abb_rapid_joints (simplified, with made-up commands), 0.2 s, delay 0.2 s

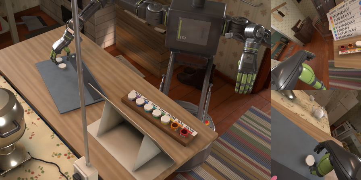R joints 83 114 -97 98 65 -47 43, 268 -691 59, -2 0 -100, 67 -74 -1, 51, tips 15 13 124, 24 80 125, 6 80 126, -10 40 66, -21 39 60. L joints 92 61 -59 119 77 -98 53, 436 246 285, 0 0 -100, -100 0 0, 96, tips 15 12 123, 21 -106 124, 4 -106 125, -13 -107 122, -28 -104 102. Torso joints 337. Base. Camera 1689 77 1262, -72 -17 -67, -26 96 4
T_ROB_R: MoveAbsJ [82.8,114.4,-96.9,98.0,65.2,-47.3,43.4], v10, fine, tool0;
T_ROB_R: g_MoveTo 51.3;
T_ROB_R: Set_thumb [14.7,13.2,124.0];
T_ROB_R: Set_index [23.8,79.6,124.9];
T_ROB_R: Set_middle [6.3,79.5,125.5];
T_ROB_R: Set_ring [-9.9,40.3,65.9];
T_ROB_R: Set_little [-21.1,39.4,59.8];
T_ROB_L: MoveAbsJ [92.5,61.1,-58.7,119.5,76.5,-98.0,53.2], v10, fine, tool0;
T_ROB_L: g_MoveTo 96.0;
T_ROB_L: Set_thumb [15.1,12.0,123.1];
T_ROB_L: Set_index [21.1,-105.7,124.2];
T_ROB_L: Set_middle [4.0,-106.2,125.3];
T_ROB_L: Set_ring [-12.5,-106.9,121.5];
T_ROB_L: Set_little [-28.1,-104.4,102.2];
Set_torso [337.4];
Set_base [0.0,0.0,0.0];

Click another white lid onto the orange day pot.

T_ROB_R: MoveAbsJ [82.4,113.5,-99.4,97.3,63.9,-44.9,45.1], v50, fine, tool0;
T_ROB_R: Set_thumb [14.9,12.8,123.9];
T_ROB_R: Set_index [23.7,79.7,124.9];
T_ROB_R: Set_middle [6.3,79.4,125.6];
T_ROB_R: Set_ring [-9.9,40.2,65.8];
T_ROB_R: Set_little [-21.7,39.5,59.3];
T_ROB_L: MoveAbsJ [92.5,61.0,-58.7,119.5,76.5,-98.0,53.2], v10, fine, tool0;
